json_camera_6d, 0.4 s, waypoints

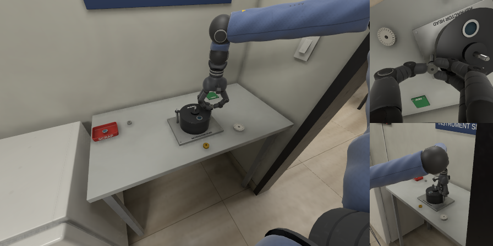R 139 -81 775, 1 74 68, -100 0 2, 12, tips 0 -19 158, 15 15 159, -15 16 159. Base. Head -13 43. Camera 570, 0 -73 -68
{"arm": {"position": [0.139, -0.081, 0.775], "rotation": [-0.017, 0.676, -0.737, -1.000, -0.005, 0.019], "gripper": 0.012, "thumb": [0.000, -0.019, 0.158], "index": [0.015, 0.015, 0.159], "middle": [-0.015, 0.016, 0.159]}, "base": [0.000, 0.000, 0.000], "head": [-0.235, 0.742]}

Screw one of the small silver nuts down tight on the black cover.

{"arm": {"position": [0.138, -0.081, 0.776], "rotation": [-0.689, 0.499, -0.526, -0.725, -0.460, 0.513], "gripper": 0.000, "thumb": [0.000, -0.012, 0.155], "index": [0.015, 0.011, 0.157], "middle": [-0.015, 0.010, 0.156]}, "base": [0.000, 0.000, 0.000], "head": [-0.235, 0.742]}
